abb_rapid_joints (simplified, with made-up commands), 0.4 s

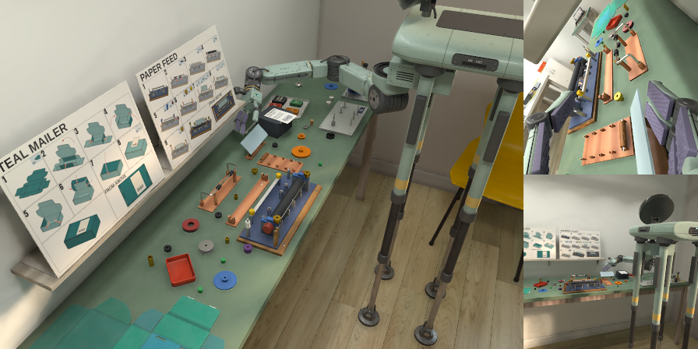R joints 49 83 -91 92 -27 68 -34, 693 191 910, -33 89 -33, 71 0 -71, 83. Torso joints 619. Base. Camera -6 1540 1826, 34 -72 -61, -90 -43 0
MoveAbsJ [49.1,83.5,-90.5,92.2,-26.9,68.2,-34.0], v10, fine, tool0;
g_MoveTo 83.1;
Set_torso [619.4];
Set_base [0.0,0.0,0.0];

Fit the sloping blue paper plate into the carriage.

MoveAbsJ [49.1,80.8,-92.5,91.4,-28.8,68.0,-36.2], v80, fine, tool0;
